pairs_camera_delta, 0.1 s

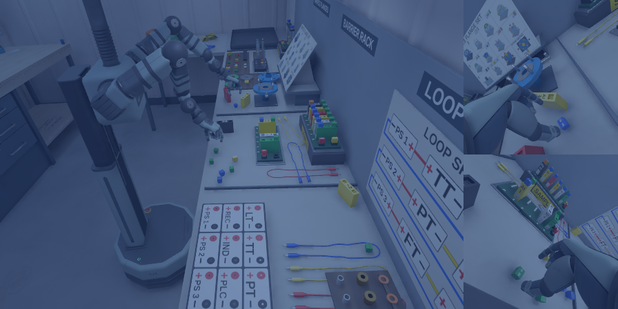R -79 -69 1314, 7 80 59, 97 9 -23, 33, tips 13 8 104, 13 70 105, 5 37 62, -8 34 55. L 20 -362 1674, 12 87 48, -93 26 -24, 32, tips 12 -8 105, 13 -70 105, 5 -37 62, -8 -34 56. Base. Camera 796, -7 -80 -59

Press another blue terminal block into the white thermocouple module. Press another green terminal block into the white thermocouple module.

R: position x=+0 y=+0 z=+0 thumb thumb_x=+0 thumb_y=+0 thumb_z=+0 index index_x=+0 index_y=+0 index_z=+0 middle middle_x=+0 middle_y=+0 middle_z=+0 ring ring_x=+0 ring_y=+0 ring_z=-1 | L: position x=+0 y=+9 z=+6 rotation rx=+1.4 ry=-0.4 rz=+0.4 grip=-22 thumb thumb_x=+1 thumb_y=-21 thumb_z=-3 index index_x=+2 index_y=+22 index_z=-3 middle middle_x=+0 middle_y=+0 middle_z=+0 ring ring_x=+0 ring_y=+0 ring_z=-2 | base forward=+0 left=+0 turn_left=+0.0
